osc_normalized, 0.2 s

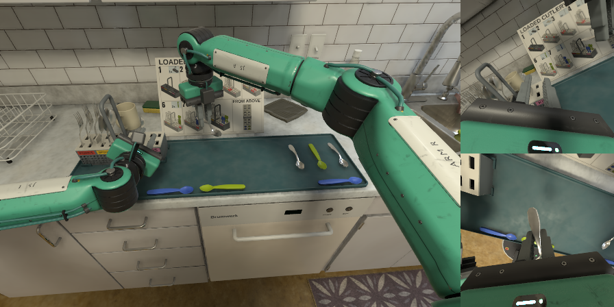R 691 42 1093, 0 -1 -100, 48 -88 1, 13. L 633 200 1088, 99 -4 -9, -9 -78 -61, 22. Base. Head -3 41. Camera 140 -3 1445, 75 -4 -66, -6 -100 0

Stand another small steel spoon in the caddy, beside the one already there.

[-0.047, 0.294, 0.049, 0.009, 0.004, 0.233, 0.94, -0.066, -0.115, 0.023, 0.292, -0.110, -0.163, 0.60, 0.000, 0.000, 0.000, 0.000, 0.000]
